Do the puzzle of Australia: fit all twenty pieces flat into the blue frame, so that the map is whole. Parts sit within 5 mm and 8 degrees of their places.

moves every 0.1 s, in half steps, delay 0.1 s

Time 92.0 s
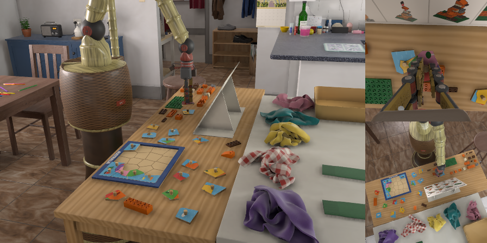C523 R500655695500600501473501404009e448497713

R444496371498544501500
R444496371497544500500
R445498370497544500500
R445496370497544502500
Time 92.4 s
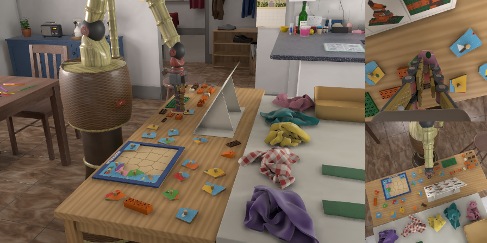C523 R488655669500600501444501417009e441496698

R447496369497546502500
R447496369498546501500
R445498370498544501500
R447496369497544500500
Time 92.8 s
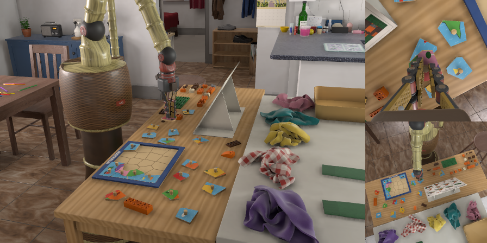C523 R478655643500600501421501439009e435499684

R445496370497544502500
R445496370498544501500
R445496370498544501500
R444498371497544500500
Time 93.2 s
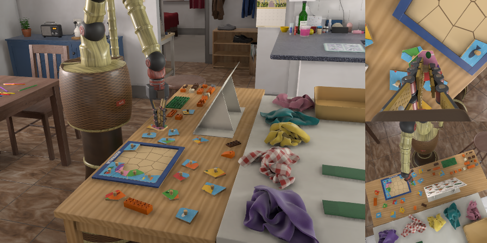C523 R467655617500600502406501467009e428503670

R444496371496544501500
R442498372497544502500
R442502372498544501500
R443514377498544501500
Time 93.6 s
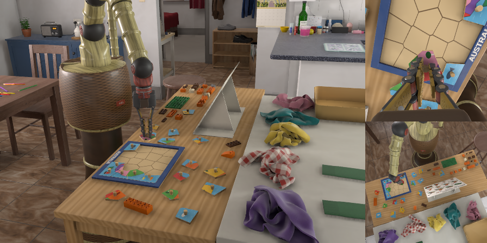C523 R455655590500600501400500497009e421510657

R444526383497544500500
R450534401496542501500
R459534421496538501500
R472528446497528502500
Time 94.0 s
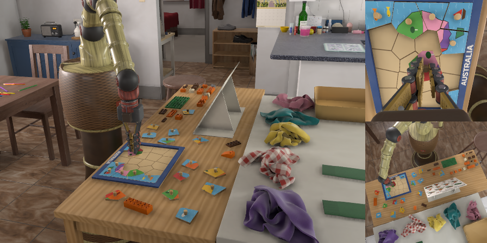C523 R444661568500600501404500528009e415523644

R484518467498518501500
R494508487497508500500
hold
R500496503
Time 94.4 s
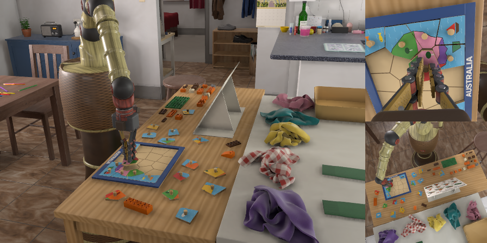C523 R441665561500600500408500538009e413530639

hold
R501498502
R502510503
R502518506
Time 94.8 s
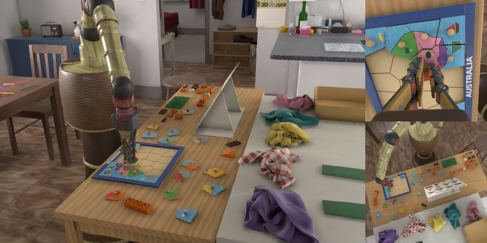C523 R441665561500600500408500538009e413530639

R502520506
R501514504
R501512504
R498510504
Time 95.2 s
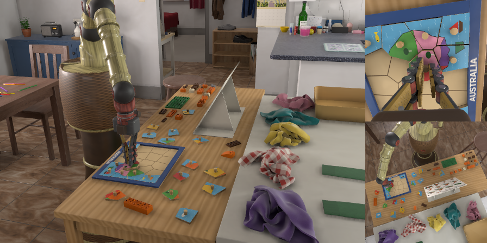C523 R441670562500600500408500538009e413533638

R498506501
R497502500
R497500500
R498500501
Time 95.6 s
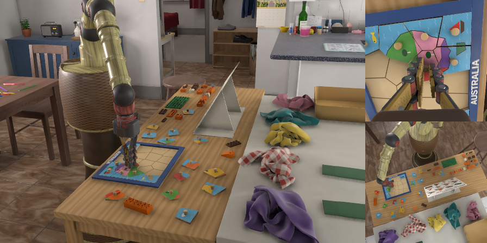C523 R441672561500600500408500538009e413535638

hold
R500498503
hold
hold
R500498503500500500516
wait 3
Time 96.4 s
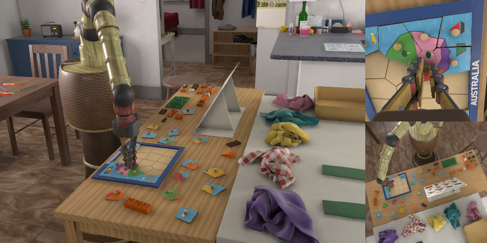C523 R441672561500600500408500538009e413535637

hold
hold
hold
hold
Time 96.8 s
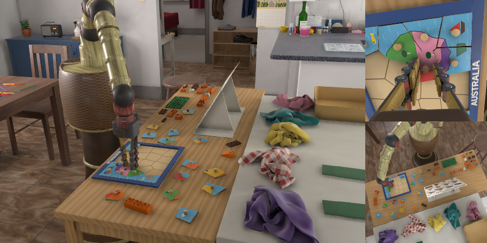C523 R441672561500600500408500538025e413536637

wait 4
R502496506
R503496508
hold
hold
hold
